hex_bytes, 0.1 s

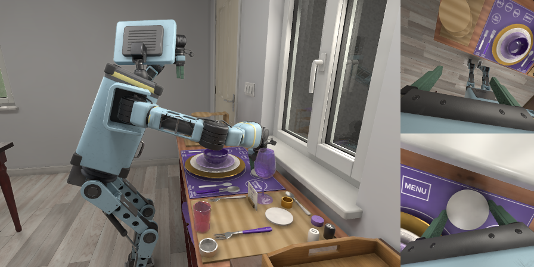R 300 503 1009, 14 98 11, 63 0 -77, 93. L -126 54 1418, 0 100 0, 28 0 -96, 110. Base. Camera 524, 0 29 96, 100 1 0

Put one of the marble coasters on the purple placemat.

8008018077FA80080D423800800800800800800000800800800
